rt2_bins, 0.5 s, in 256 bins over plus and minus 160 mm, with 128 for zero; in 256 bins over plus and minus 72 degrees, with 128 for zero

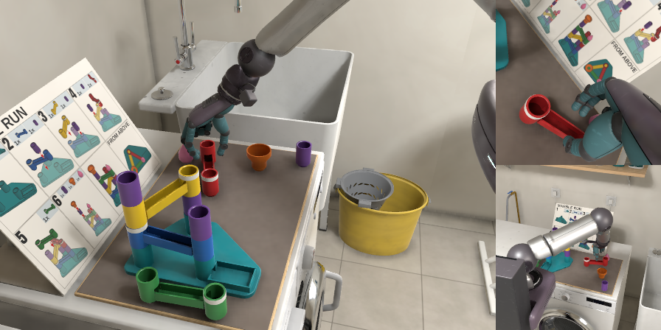R 634 -201 932, 0 0 -100, 96 28 0, 38, tips 15 20 124, 23 73 125, 6 72 126, -10 40 66, -22 40 60. Base. Camera 376 647 1505, 16 -81 -57, -98 -18 -2

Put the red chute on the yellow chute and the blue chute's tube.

0 128 128 103 128 128 128 198 128 133 128 128 121 128 128 120 128 128 128 128 128 128 128 128 128 128
